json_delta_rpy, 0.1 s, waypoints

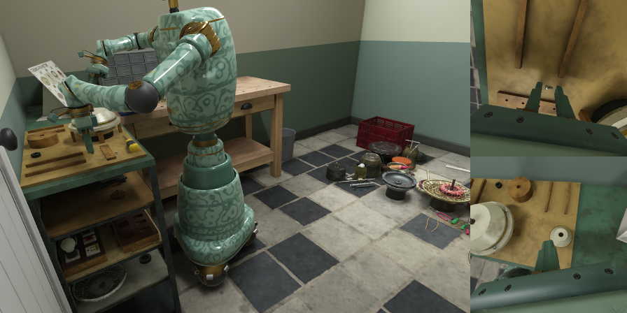R 431 -302 988, 52 24 -82, 42 -91 0, 0. L 495 131 857, 0 0 -100, 6 -100 0, 26. Base. Camera 487 1223 1237, -42 -80 -42, -87 49 -5

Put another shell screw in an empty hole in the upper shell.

{"right": {"position": {"x": -0.1, "y": 0.6, "z": 0.1}, "rotation": {"roll": 0.0, "pitch": 0.2, "yaw": -0.7}}, "left": {"position": {"x": -5.9, "y": 3.4, "z": 6.3}, "rotation": {"roll": 0.2, "pitch": 0.4, "yaw": 0.1}}, "base": {"forward": 0.0, "left": -0.2, "turn_left": 0.0}}
